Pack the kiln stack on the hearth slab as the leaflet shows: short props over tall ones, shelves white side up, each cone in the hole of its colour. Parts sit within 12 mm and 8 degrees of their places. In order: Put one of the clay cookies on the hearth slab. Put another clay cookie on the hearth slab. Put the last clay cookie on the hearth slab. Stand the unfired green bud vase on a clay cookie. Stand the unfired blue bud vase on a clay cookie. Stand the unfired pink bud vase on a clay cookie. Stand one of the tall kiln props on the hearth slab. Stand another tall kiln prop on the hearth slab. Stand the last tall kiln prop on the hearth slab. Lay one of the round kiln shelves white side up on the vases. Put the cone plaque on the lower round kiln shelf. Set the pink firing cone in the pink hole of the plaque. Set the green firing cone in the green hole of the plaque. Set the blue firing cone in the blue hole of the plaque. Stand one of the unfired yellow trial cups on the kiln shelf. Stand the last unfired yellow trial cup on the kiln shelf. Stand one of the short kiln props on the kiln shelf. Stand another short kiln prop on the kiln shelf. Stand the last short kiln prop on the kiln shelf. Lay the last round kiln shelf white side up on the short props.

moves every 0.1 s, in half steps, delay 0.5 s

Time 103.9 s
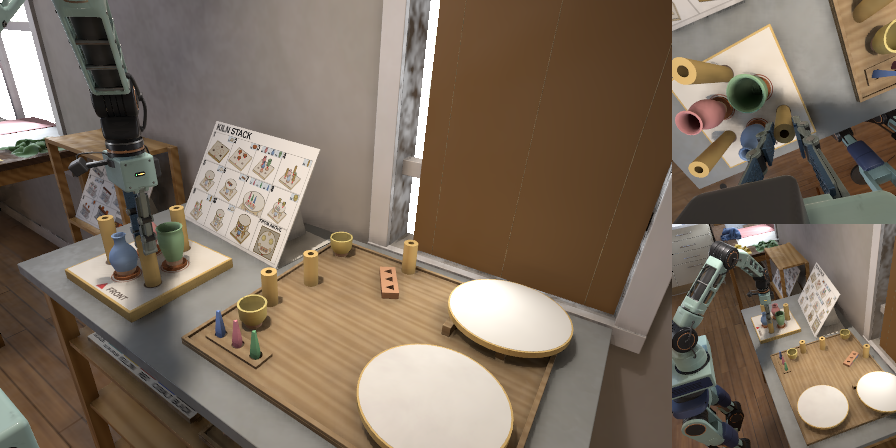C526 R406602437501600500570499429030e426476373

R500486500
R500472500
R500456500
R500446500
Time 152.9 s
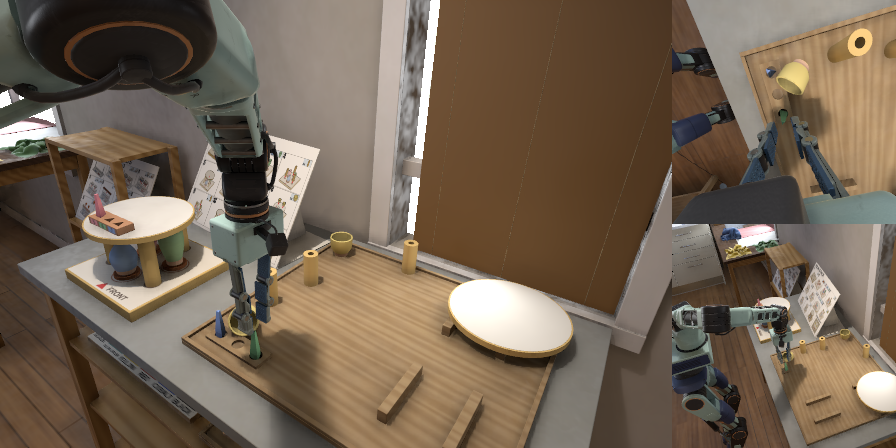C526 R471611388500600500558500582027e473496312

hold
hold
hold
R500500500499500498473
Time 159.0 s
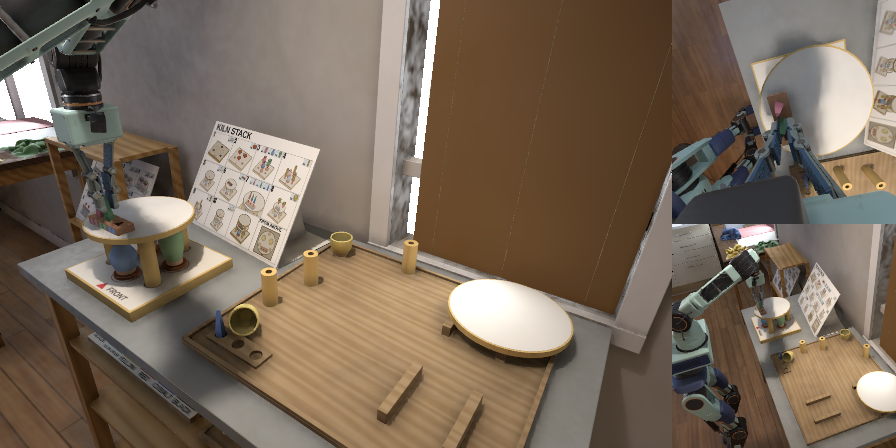C526 R388583443500600500555500583011e444486380

hold
hold
hold
hold
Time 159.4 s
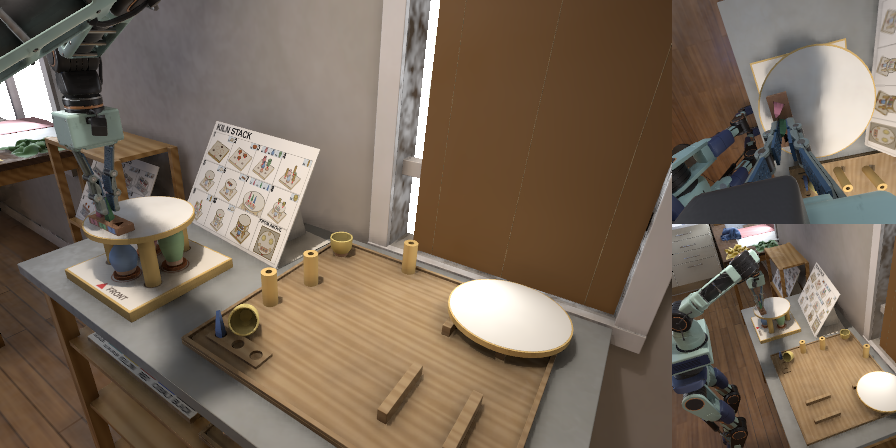C526 R388584443500600500555500583011e444486381

hold
R500500500500500500512
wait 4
R500488500
R500470500
R505456496
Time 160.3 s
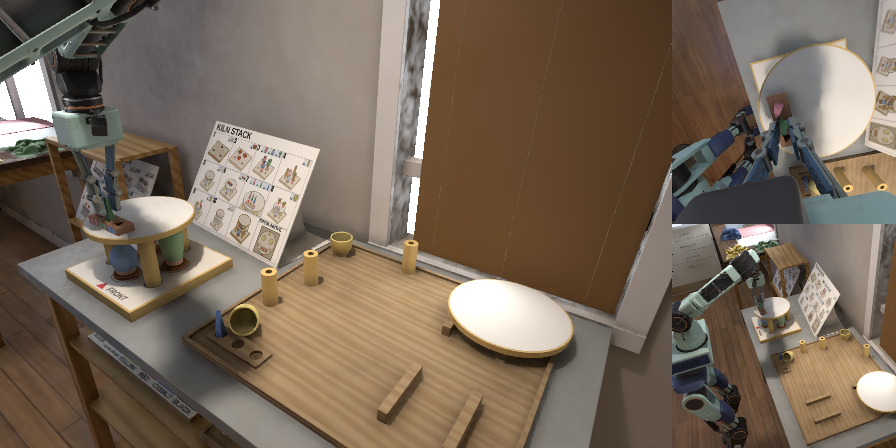C526 R388584443500600500555500583022e444486381

R512450493
R533466480e522484464
R553490467
R570512455498502501500
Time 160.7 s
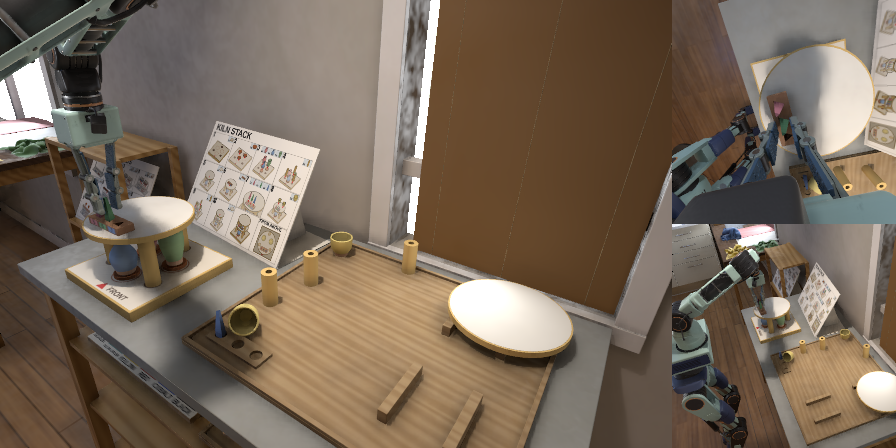C526 R388582443500600500555500583023e444486380

R577528449e548502439
R582538448e550508438
R582540448e546510436
R580540446500502500500e540510436
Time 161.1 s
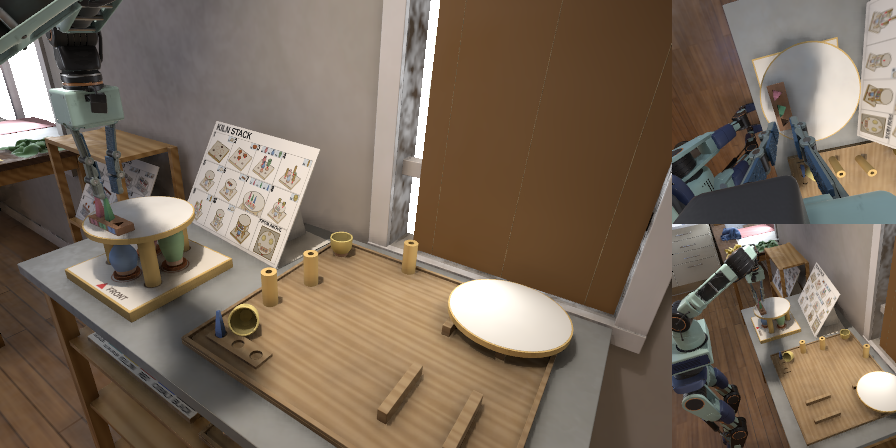C526 R393574440500600501555499583023e445481375

R582542448e537512435
R580540449e531514438
R582540448499502498500e529514437
R583540447e527516436
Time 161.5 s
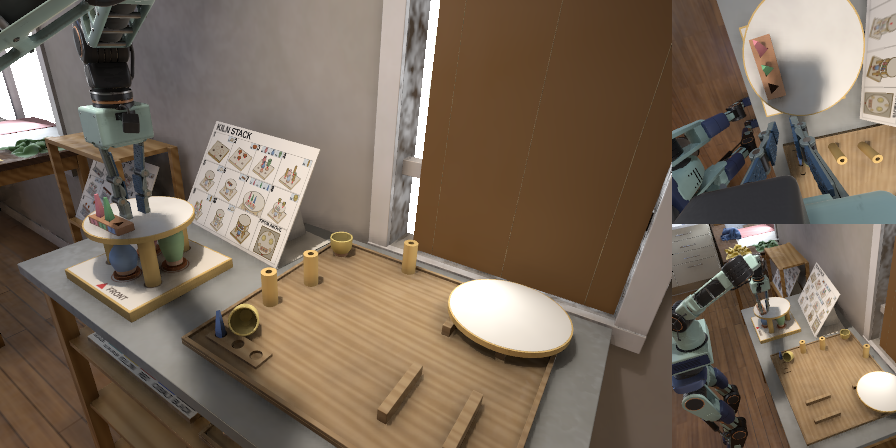C526 R410581428500600500556500583023e455481361

R580540446500502500500
R577542449
R573542453
R554538465e515524464
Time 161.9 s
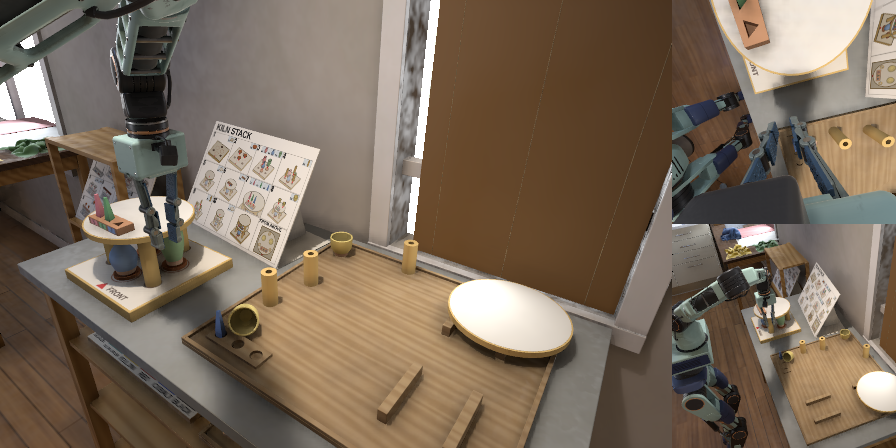C526 R428590417500600501557500582023e464483346

R530532480
R515524490
R506512498
hold
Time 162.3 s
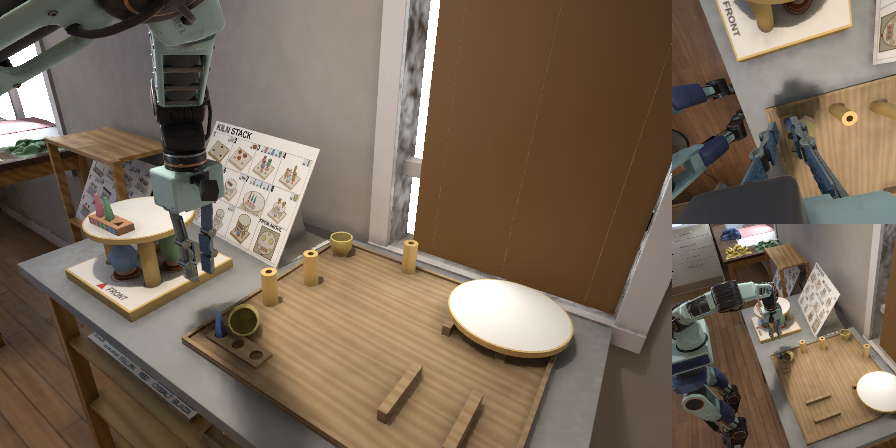C526 R446599405499600501558500582023e469487332

hold
R501518502499500498497
R500538503
R498552504
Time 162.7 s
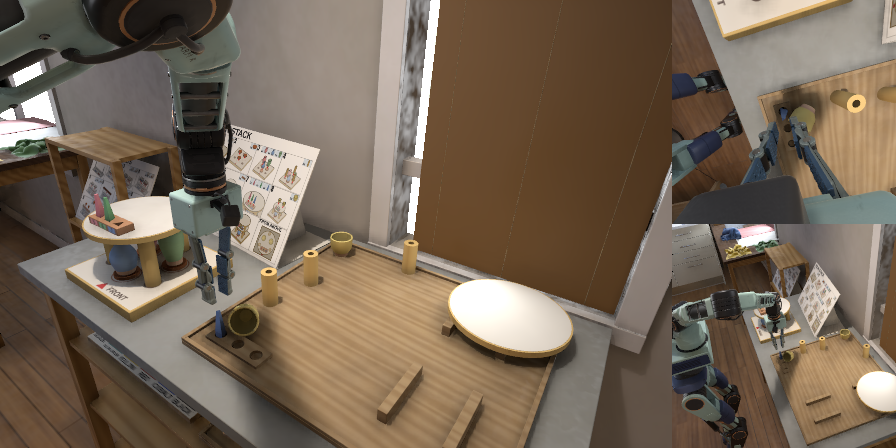C526 R452605401500600500558500582023e472491327

R500554500e512538518
R500546500
R502534499
R500520500
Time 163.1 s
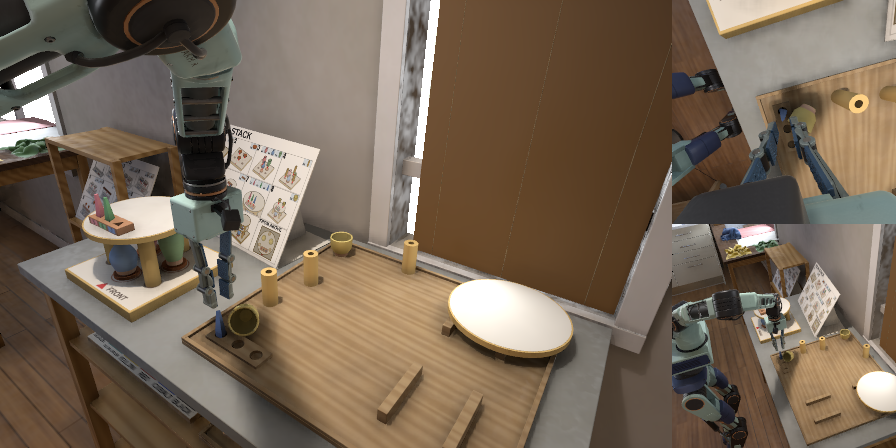C526 R452608401500600500558500582021e472492328

R500508500
R500502500500500500500
hold
hold
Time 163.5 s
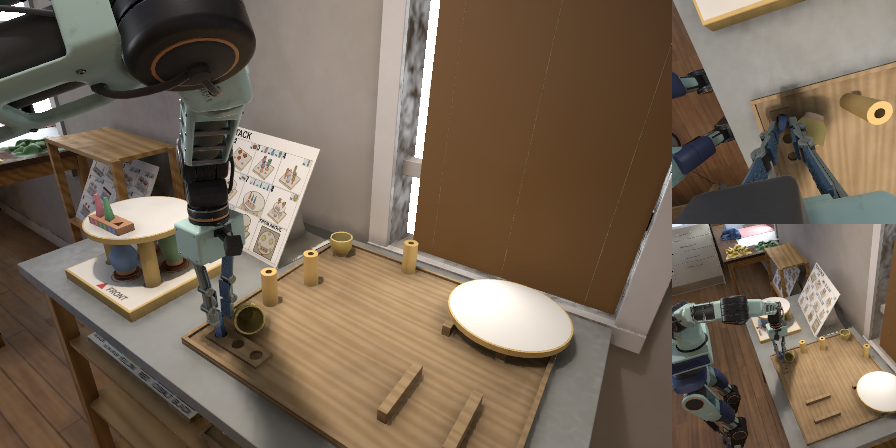C526 R452619402500600500558500582020e474499332

R500498500500500500480
hold
R500500500
hold
hold
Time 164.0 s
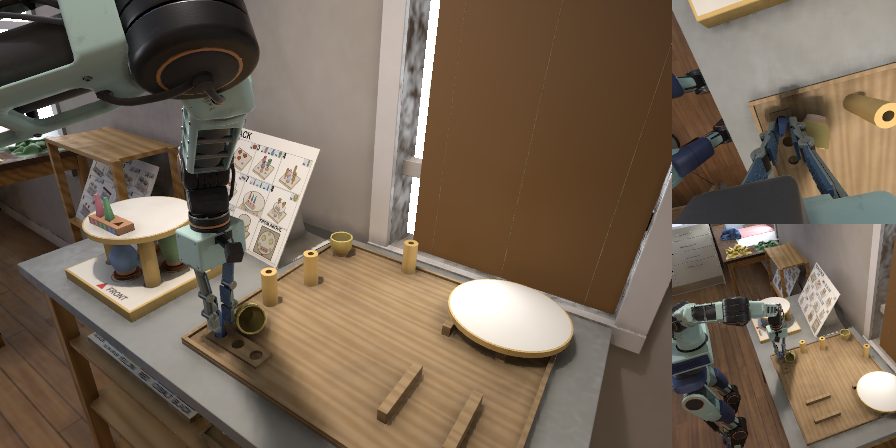C526 R452621402500600500558500582020e475501333

hold
hold
hold
R498486501
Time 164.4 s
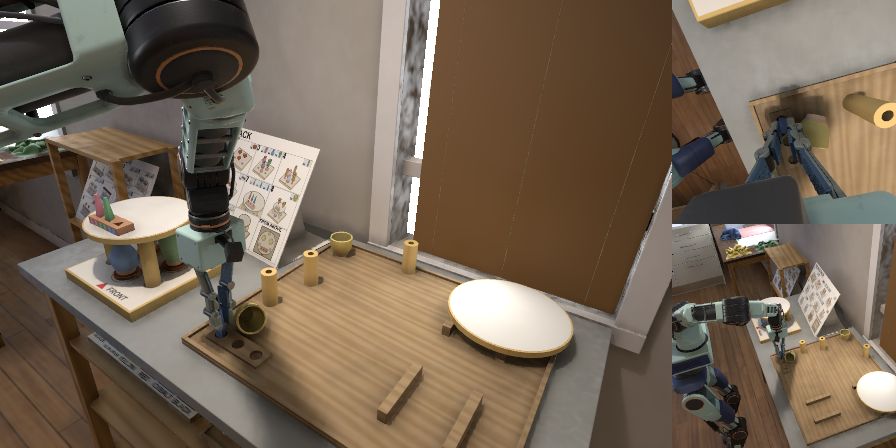C526 R452620402500600500558500582011e475501333

R497470503
R491452505e491474492
R482440510e488470495
R468430521e484462506
R453426531e480460519
R438432538e478468536
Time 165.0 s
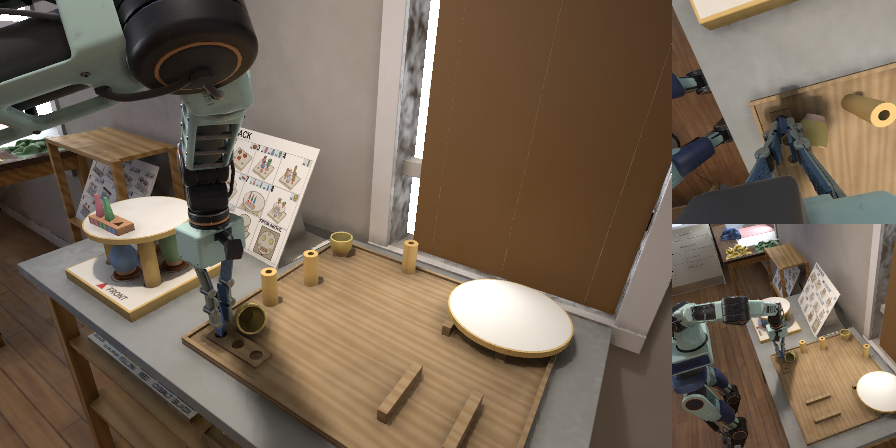C526 R452618402500600500558500582011e474500333

R429440543
R424448550498498501500
R420454554
R418458552500498500500e471486563
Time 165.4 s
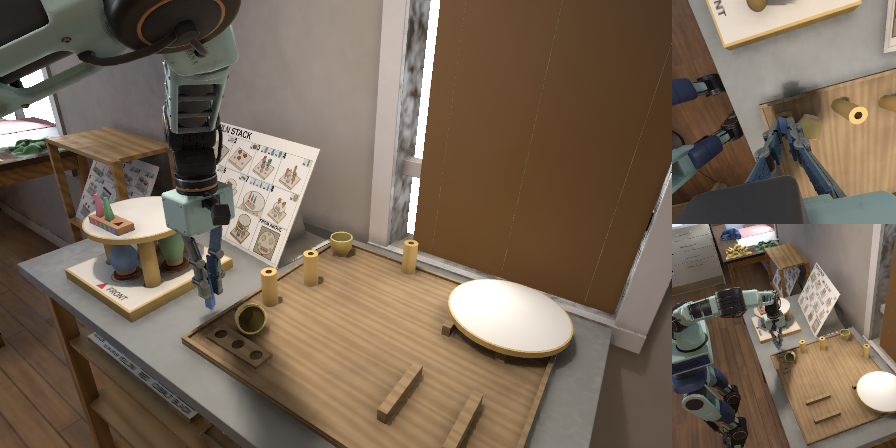C526 R447604405500600500558500582011e471492332

R417460550e471492563
R417460553e466492565
R417462553e461492563
R418466552501498502500e459494563
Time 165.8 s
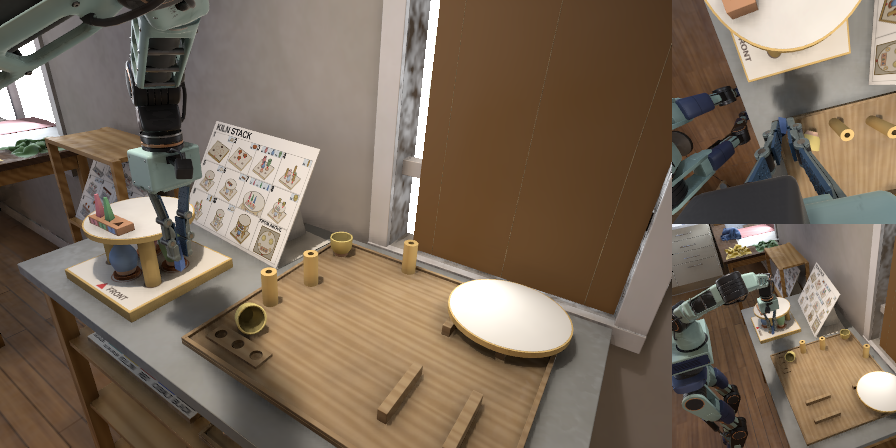C526 R431591415500600499557500582011e466485342

R422470549e457498561
R434482542e464502553
R453494531e472504539
R477502516e487504519
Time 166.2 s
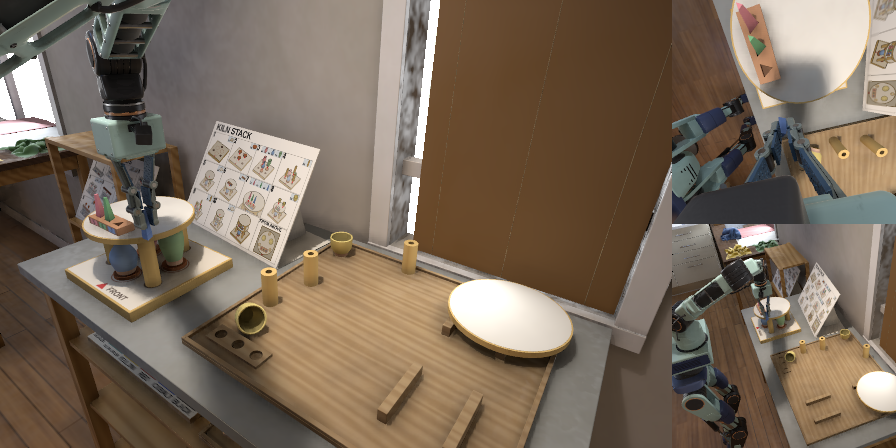C526 R412582427501600499557500582011e459482357

Re498504507
R500502500
hold
hold
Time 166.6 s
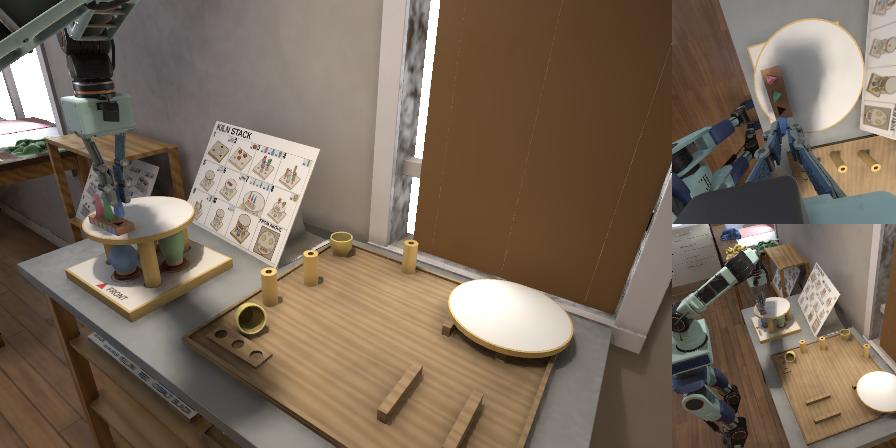C526 R396577437500600499556500583011e449482371

hold
hold
R502502499500498500500
R502506499
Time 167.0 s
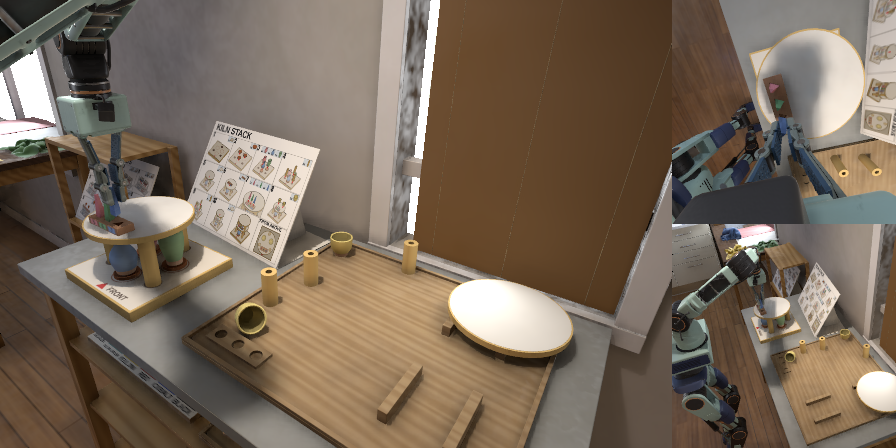C526 R394577439500600500556500583011e448482373

R502508499
R502508499
R503510497
R503510497
R502508499
R500506500
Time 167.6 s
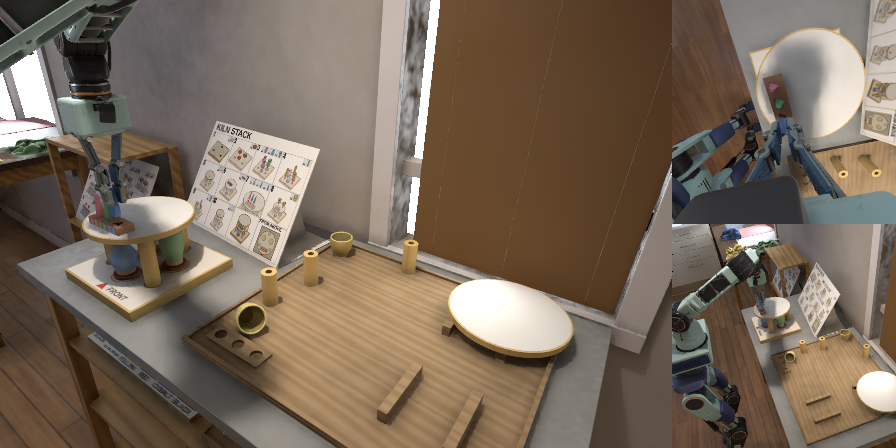C526 R394578438500600500555500583011e448483373

R498506501
R497506503
R498506504
R501506502
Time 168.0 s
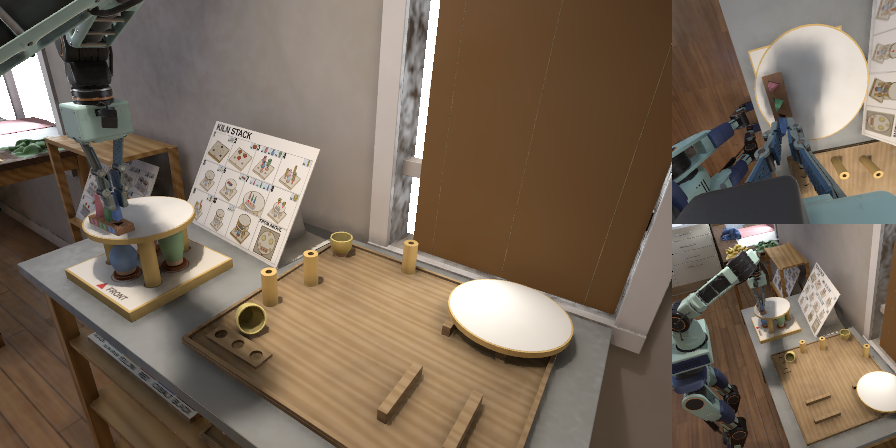C526 R395580438500600500555500583011e449483373

R500508500
R499508498
R500508500
R502506499
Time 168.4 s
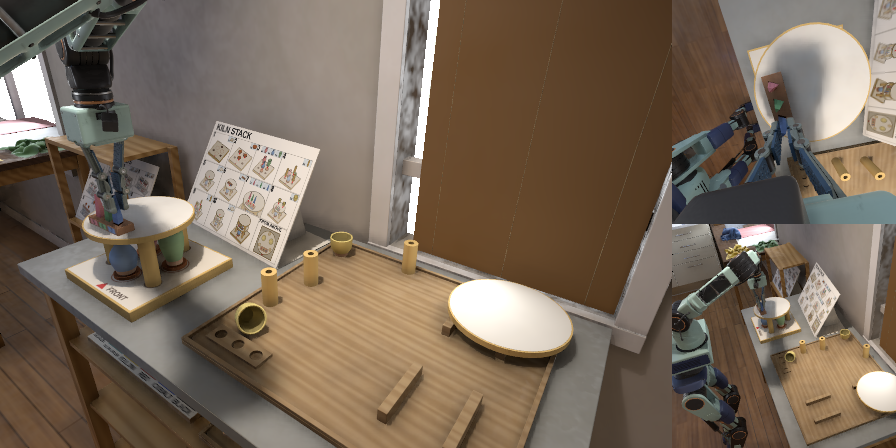C526 R395581438500600500555500583011e448484374

R500504500
hold
hold
hold
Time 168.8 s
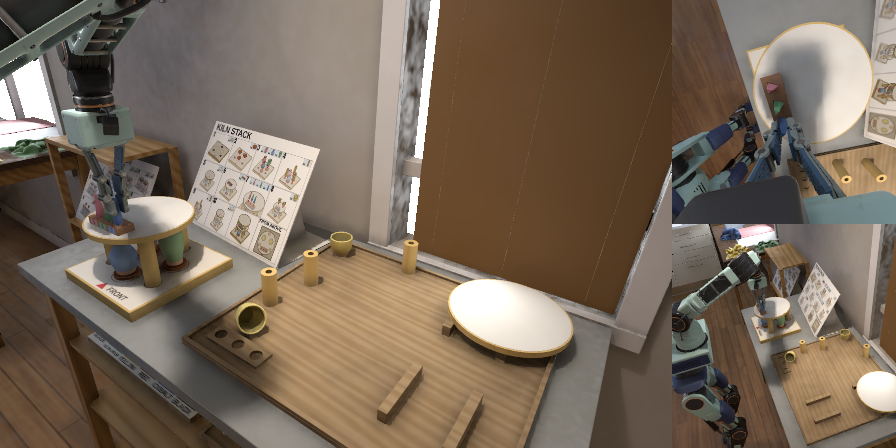C526 R395583438500600500555500583011e448484375

R500500500500500500540
R500498500500500500540
R500498500500500500540
R500500500500500500540
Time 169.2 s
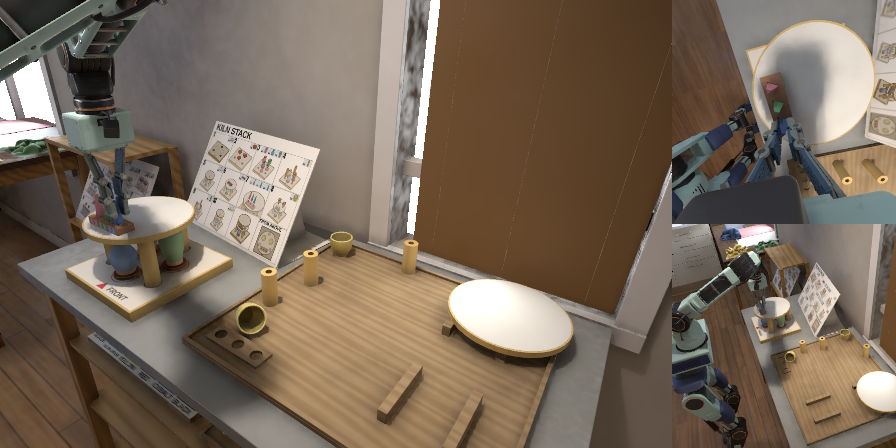C526 R395584438500600500555500583011e448485375

R500500500500500500538
R500500500
hold
hold
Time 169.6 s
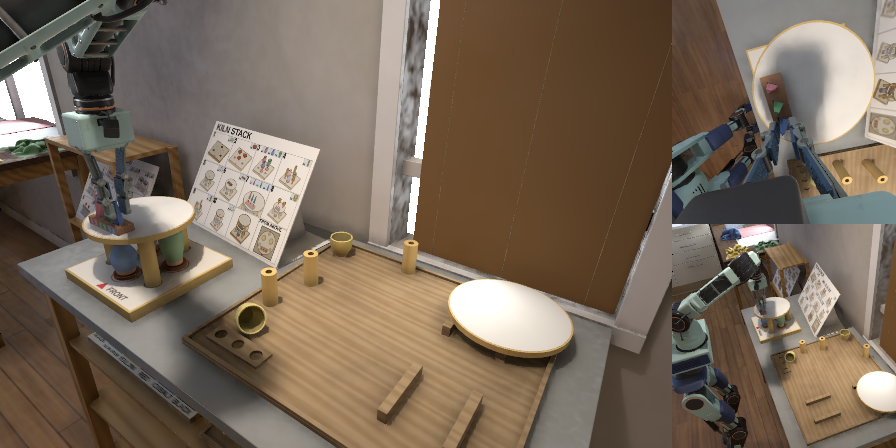C526 R395584438500600500555500583024e448485375

hold
hold
R507498496
R518494490
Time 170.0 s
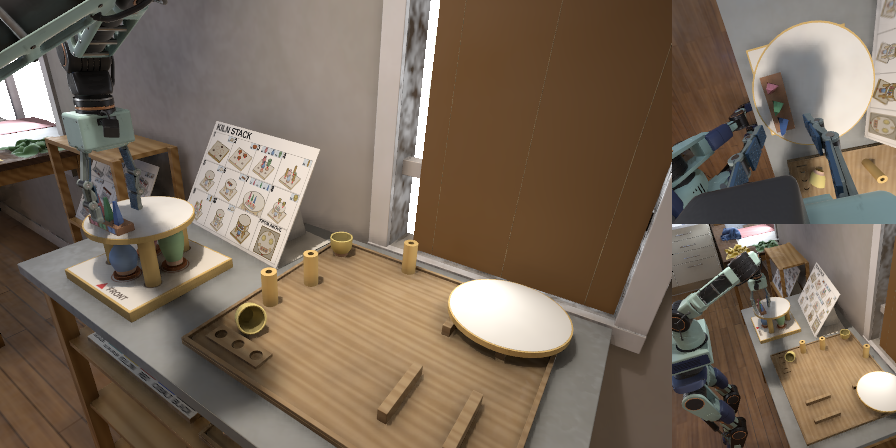C526 R395584438500600500555500583068e448485375

R536496483503502503500e527498464
R555504475507506505500e542502444
R570514468509510508500e552502425
R577518462510514512500e557506409
R583524460511516514500e556512399
R586526460514516514500e553520394
